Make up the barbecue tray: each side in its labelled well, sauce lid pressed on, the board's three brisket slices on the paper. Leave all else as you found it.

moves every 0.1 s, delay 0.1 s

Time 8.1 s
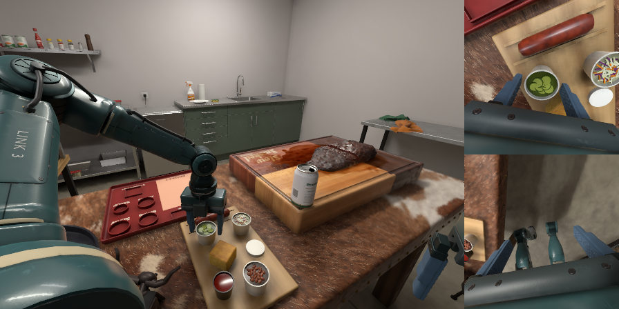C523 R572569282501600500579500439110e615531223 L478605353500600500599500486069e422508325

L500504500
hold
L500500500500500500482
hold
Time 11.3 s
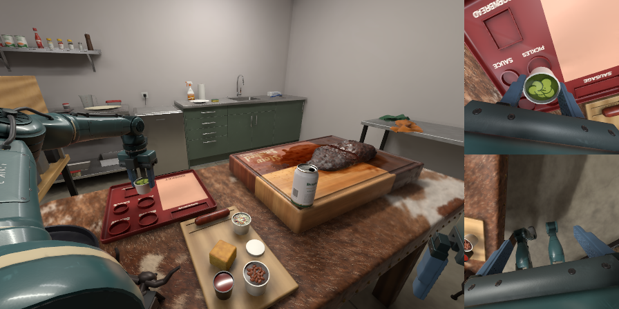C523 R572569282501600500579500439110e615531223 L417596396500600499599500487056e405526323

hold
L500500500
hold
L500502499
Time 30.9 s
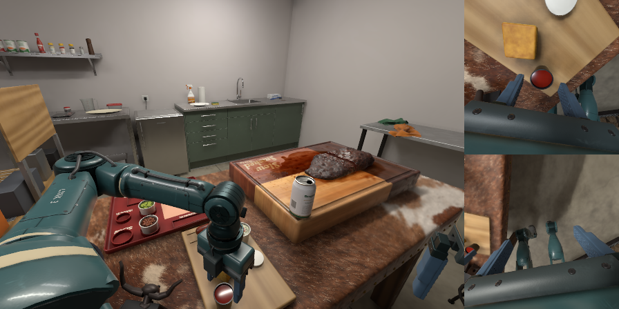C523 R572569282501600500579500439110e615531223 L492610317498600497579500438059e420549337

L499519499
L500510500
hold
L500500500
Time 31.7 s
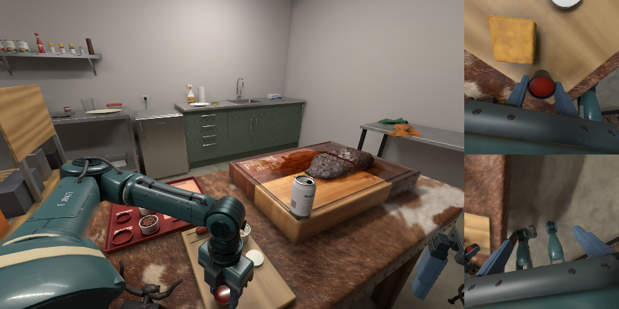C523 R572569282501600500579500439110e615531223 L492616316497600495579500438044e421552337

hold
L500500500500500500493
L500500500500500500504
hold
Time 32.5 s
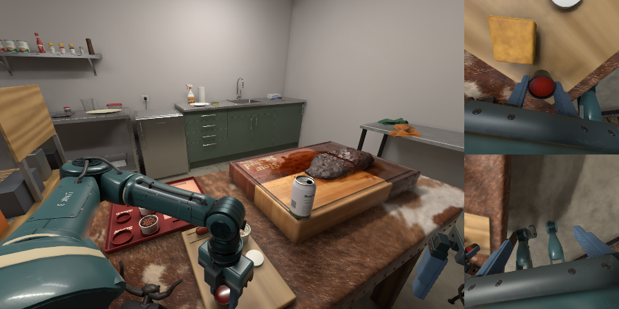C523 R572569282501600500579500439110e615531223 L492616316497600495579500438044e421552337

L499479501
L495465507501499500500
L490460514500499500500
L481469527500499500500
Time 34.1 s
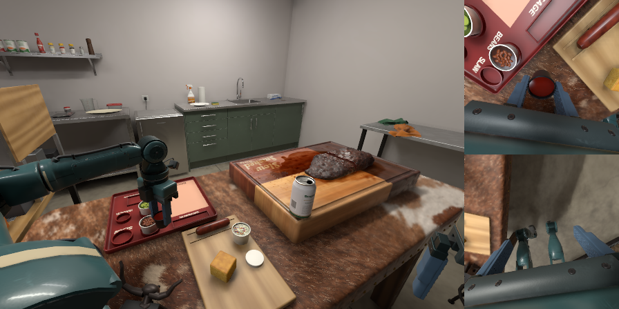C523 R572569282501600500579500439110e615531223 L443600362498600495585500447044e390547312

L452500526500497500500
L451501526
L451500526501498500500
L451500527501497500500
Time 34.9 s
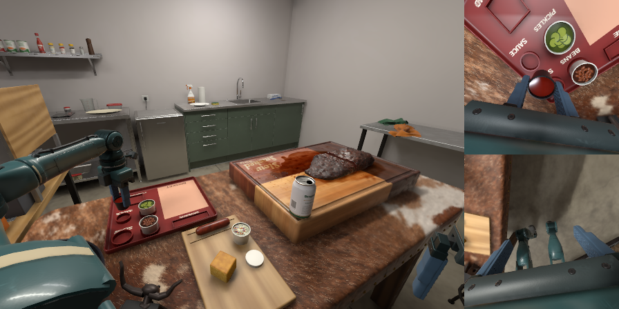C523 R572569282501600500579500439110e615531223 L400603385498600495588499453044e391548312

L489520507
L498514502
L501505501500500500500
hold
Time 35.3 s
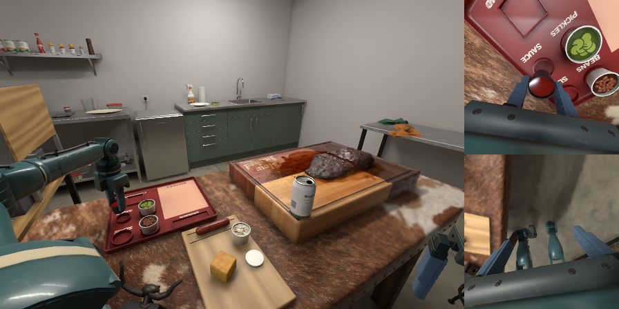C523 R572569282501600500579500439110e615531223 L397608386497600495588500453044e392548314

hold
L502508501
L504516503
L504521503
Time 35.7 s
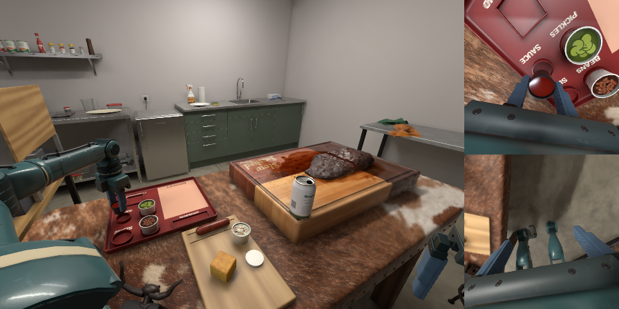C523 R572569282501600500579500439110e615531223 L398610387497600495588500453044e392548314

L502520502
L501517501
L500513501
L500507500
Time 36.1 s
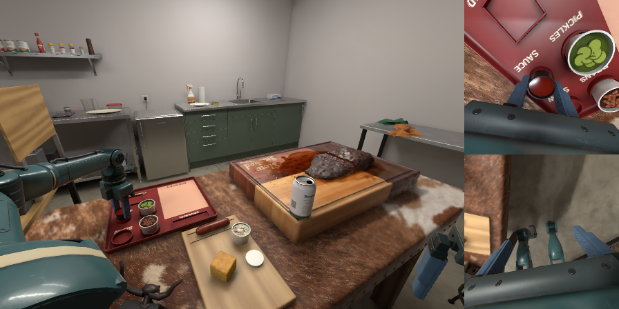C523 R572569282501600500579500439110e615531223 L399619388498600495588500453044e394549317

L500502500500500500511
hold
hold
hold
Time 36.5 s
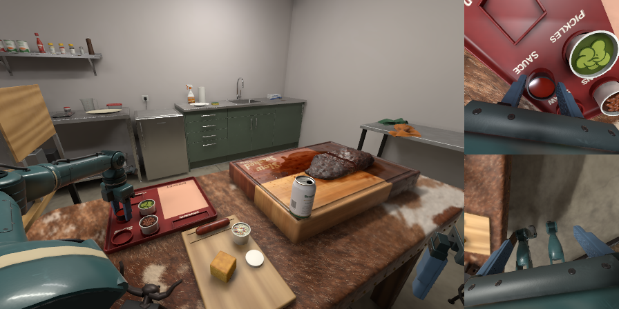C523 R572569282501600500579500439110e615531223 L399619388497600495588500453055e394549317

hold
hold
L500491500
L501480499
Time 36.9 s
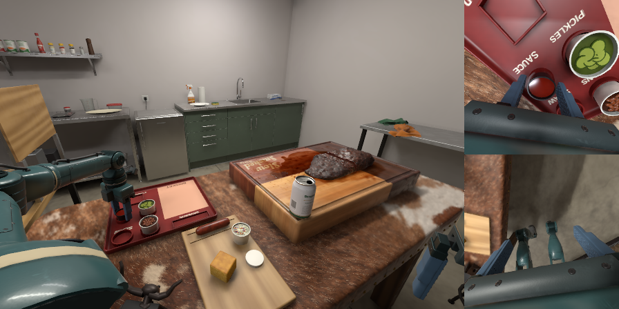C523 R572569282501600500579500439110e615531223 L399619388497600495588500453055e394549317

L505466498500499500500
L511459497500498500503
L527467494501496500500
L542482490500494500503
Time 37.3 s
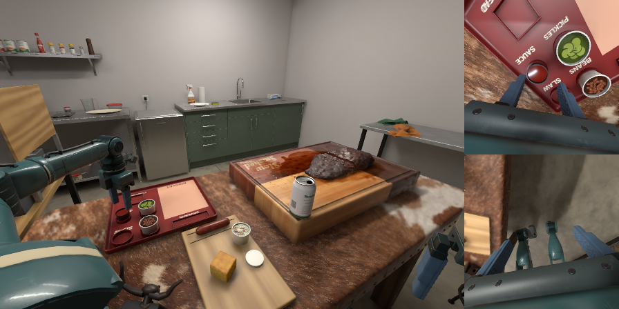C523 R572569282501600500579500439110e615531223 L402605387498600496589500455058e392548315

L551494488500493500500
L553499488500493500500
L553501487500493500500
L553500488500492499504
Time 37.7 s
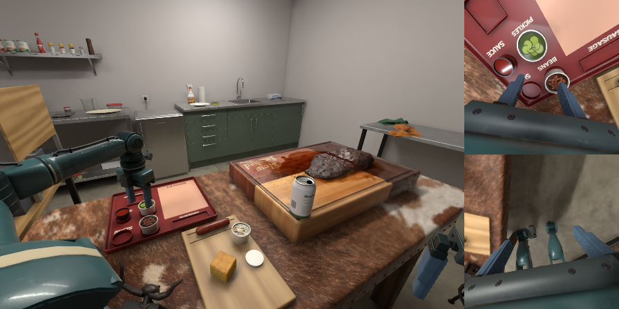C523 R572569282501600500579500439110e615531223 L426602381498600497594501465061e393548315

L553500488501492499500
L554500487501493499503
L553500487500493500500
Re500500499 L553500488500492500500e518498518
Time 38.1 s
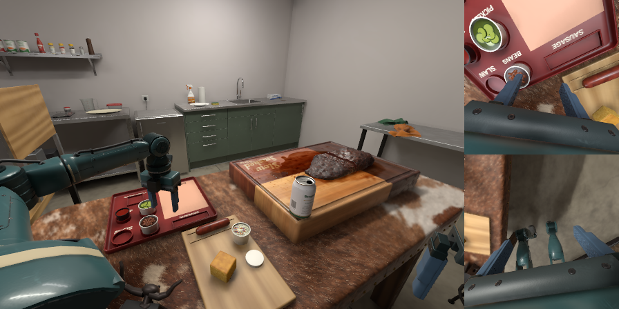C523 R572569282501600500579500439110e615531223 L445602376499600498597501474068e396548319

L553500488501492499500
L552499488501492499505
L552501487500493500500
L552500488501493500500
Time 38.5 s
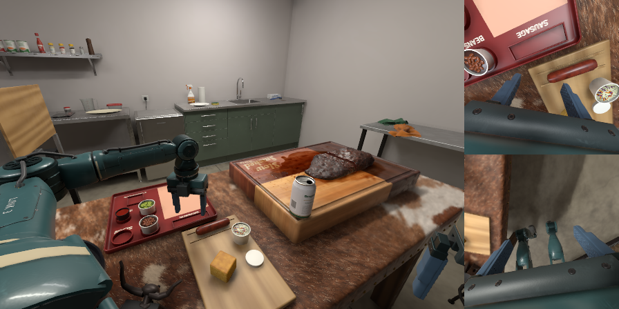C523 R572569282501600500579500439110e615531223 L467602371499600499599501486073e404547327

L552500488501493500500
L552500488501492499504
L553500488501492499500e537496518
L550500489501493500500
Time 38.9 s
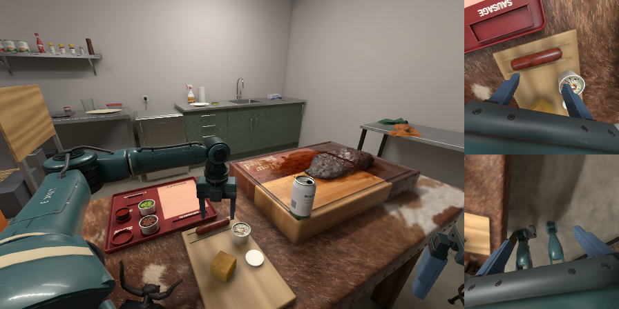C523 R572569282501600500579500439110e615531223 L492602364499600500600501498077e421547337

L540499491500495500500
L527500494500496499500
L513500497
hold
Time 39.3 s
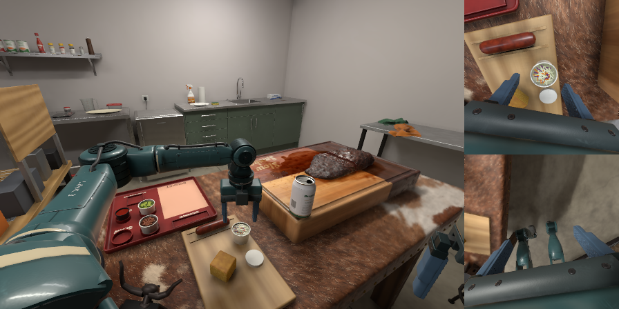C523 R572569282501600500579500439110e615531223 L504602361500600500600500504077e431546341

hold
hold
L500508501
L500516501500500500496
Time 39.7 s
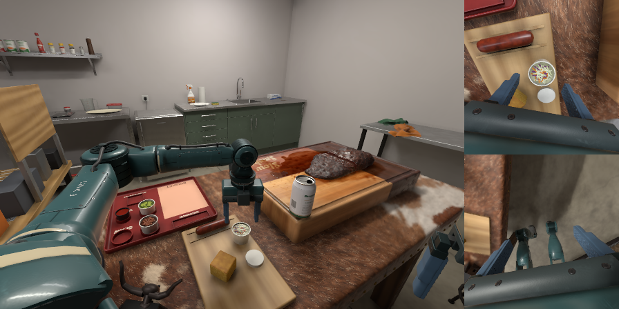C523 R572569282501600500579500439110e615531223 L504602361500600500600500504077e431546341

L499524501
L500526501500500500493
L500524500
L500519500
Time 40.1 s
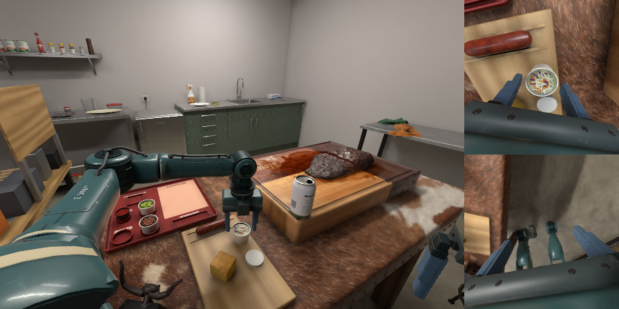C523 R572569282501600500579500439110e615531223 L504612362500600500600500504069e432549341

L500510500
hold
hold
L500500500500500500482
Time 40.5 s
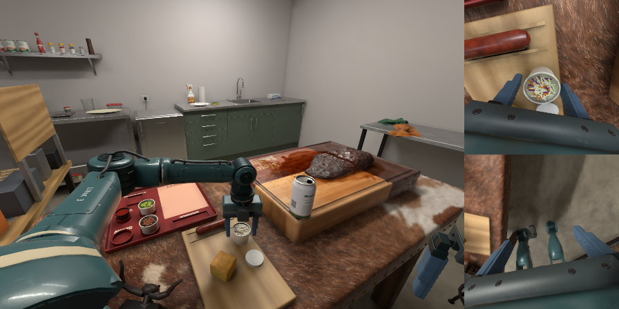C523 R572569282501600500579500439110e615531223 L504616362500600500600500504069e432551341

hold
hold
hold
hold
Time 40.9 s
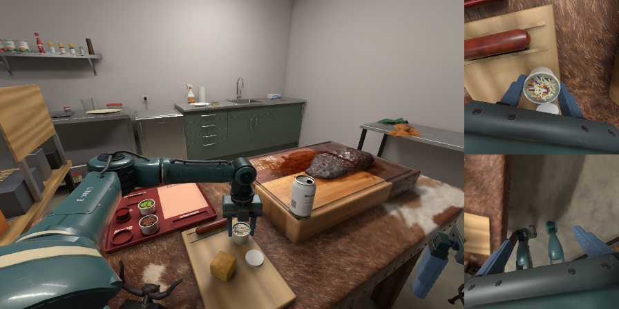C523 R572569282501600500579500439110e615531223 L504616362500600500600500504056e432551341

hold
L500490500500500500493
L499479500500500500504
L493465500500498500500
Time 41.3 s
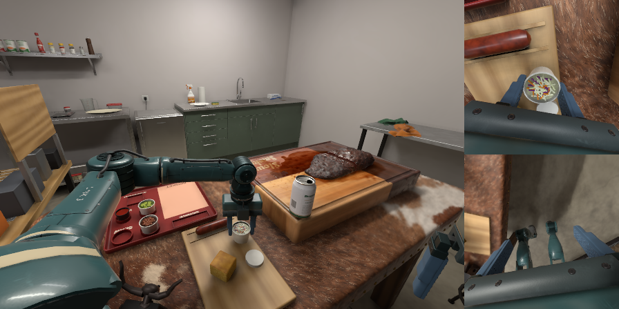C523 R572569282501600500579500439110e615531223 L504613362500600500600500504055e432551341

L485459500500495500500e486484495
L469467501500490500500
L454482501500486500500
L446495501499483500500
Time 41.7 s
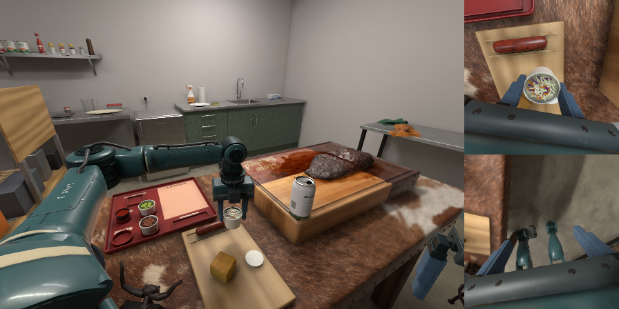C523 R572569282501600500579500439110e615531223 L495600362500600501599500514055e425546339

L445498501499482500500
L445500500500482501500
L445500500500483501500
L445500501500483501500
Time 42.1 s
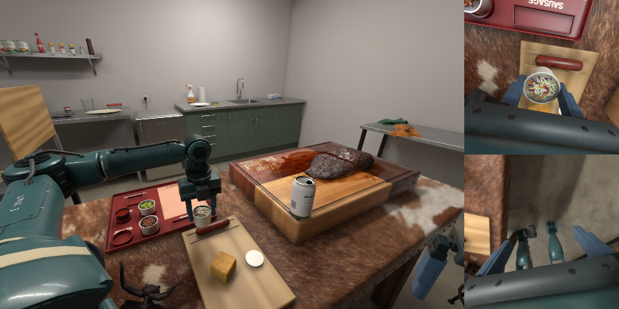C523 R572569282501600500579500439110e615531223 L472599363500600501592500539055e407547329

L444500502500482500500
L445500501500482500500
L445500501500482500500e474504468
L445500501500483500500e478505469
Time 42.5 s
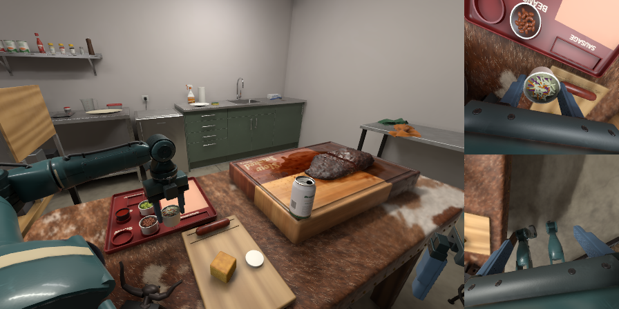C523 R572569282501600500579500439110e615531223 L449599363500600500579500561055e393548315

L445500501500483500500e481505470
Re500500501 L445500501500483501500e484503473
L446501501500482501500e487503474
L449507501500483500500e490502478
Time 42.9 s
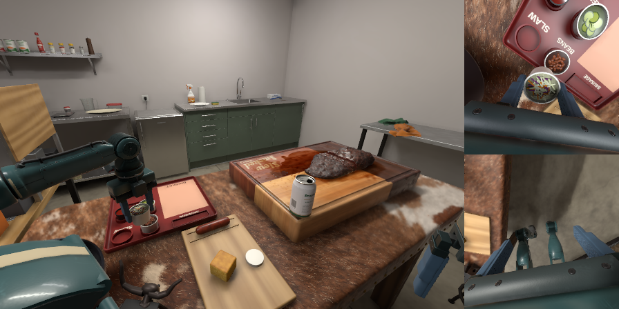C523 R572569282501600500579500439110e615531223 L423599364500600500559500581055e383549300

L454514501500485500500
L470519501500491500500
L487520500500496501500
L497513500
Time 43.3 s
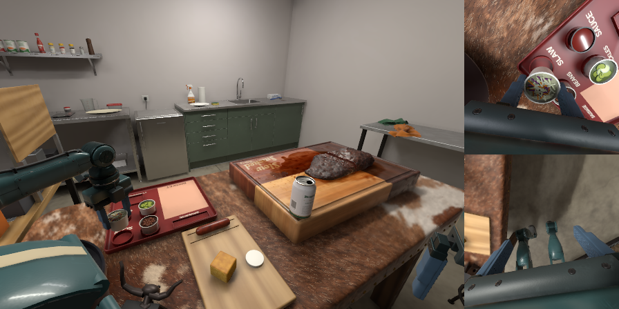C523 R572569282501600500579500439110e615531223 L410606365500600500547500589055e381550295

hold
hold
hold
L501508500
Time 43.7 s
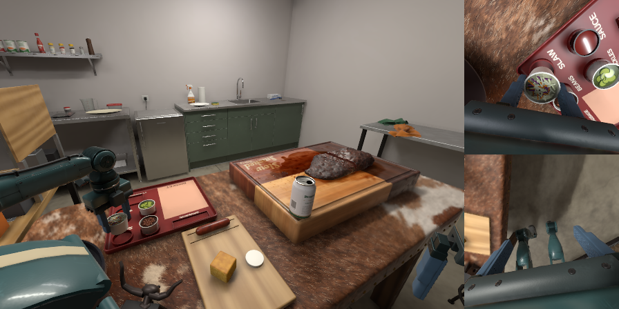C523 R572569282501600500579500439110e615531223 L409607365499600500547500589055e381550295

L501516501
L500521501
L500521501
L500518500
